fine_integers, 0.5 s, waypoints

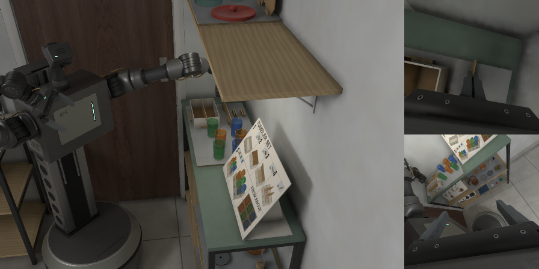R 290 -134 1203, 36 58 -73, 55 -77 -34, 110. L 330 793 870, -29 26 -92, 68 73 -1, 2. Base. Camera 1446 -754 1964, -52 63 -57, 77 64 0
28987,-13411,120285,-24484,-6205,-7192,11000,33028,79337,86969,-10079,-25710,-1960,219,0,0,0

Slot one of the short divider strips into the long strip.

28991,-13412,120283,-24482,-6204,-7194,11000,32812,78319,94300,-12157,-24941,-2285,18,-12,-2,-3
